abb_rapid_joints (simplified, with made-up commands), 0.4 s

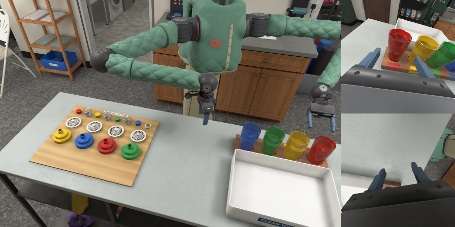R joints 94 58 -96 127 -90 86 -21, 611 -232 163, 0 0 -100, -100 1 0, 69. L joints 96 73 -117 124 -3 -26 -89, 766 318 153, 85 -40 -34, -42 -91 0, 92. Torso joints 737. Base. Camera 1441 -554 987, -73 14 -67, 18 98 1
T_ROB_R: MoveAbsJ [94.2,58.4,-96.2,127.2,-90.3,86.3,-20.6], v10, fine, tool0;
T_ROB_R: g_MoveTo 69.5;
T_ROB_L: MoveAbsJ [96.3,73.0,-116.7,123.9,-2.7,-25.9,-88.9], v10, fine, tool0;
T_ROB_L: g_MoveTo 92.0;
Set_torso [736.6];
Set_base [0.0,0.0,0.0];

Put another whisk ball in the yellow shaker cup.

T_ROB_R: MoveAbsJ [92.8,70.6,-97.0,131.7,-92.6,86.0,-28.1], v300, fine, tool0;
T_ROB_L: MoveAbsJ [95.6,72.9,-116.4,123.6,-3.4,-25.9,-88.4], v10, fine, tool0;
Set_torso [740.5];
Set_base [0.0,0.1,0.0];
